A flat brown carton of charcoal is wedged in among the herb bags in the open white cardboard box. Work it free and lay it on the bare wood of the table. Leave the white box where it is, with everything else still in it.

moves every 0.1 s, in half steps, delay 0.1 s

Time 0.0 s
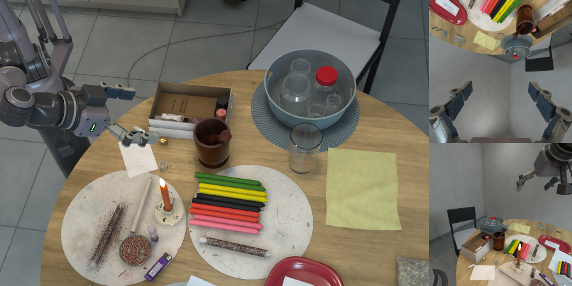C558 R463697388573559534455505589106

hold
R502504507497496500500
R504512517490492499500
R507520528482486500500
R511528539475478502500
R513538552466470502500
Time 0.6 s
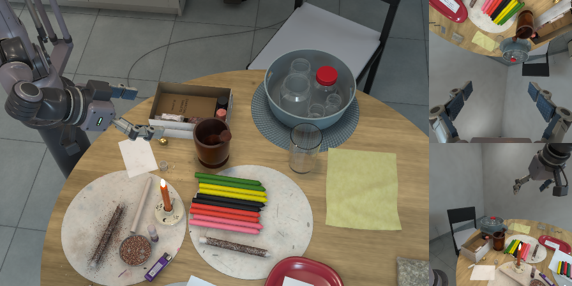C558 R465701394570563534446516582106

R515546561460466500500
R517550566459462498500
R517552568457456497500
R519554570457454497500
R519554570457454497500
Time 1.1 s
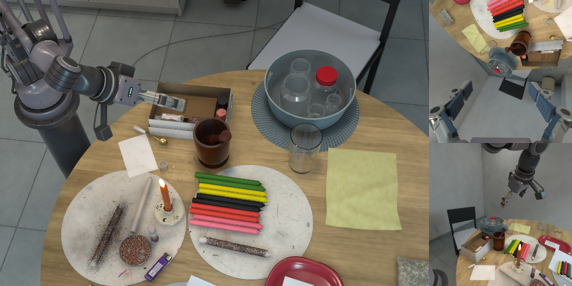C558 R469714410560574531423541549106

R517556568459452498500
R516558567460452497500
R518560567463452497500
R518560567464450495500
R518562567466448496500
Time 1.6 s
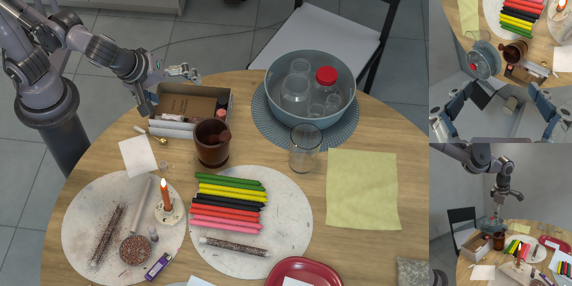C558 R474732431548584525416552486106

R517566566466448496500
R517568566467448498500
R518570567469446499500
R518574567470446500500
R517576566472446502500
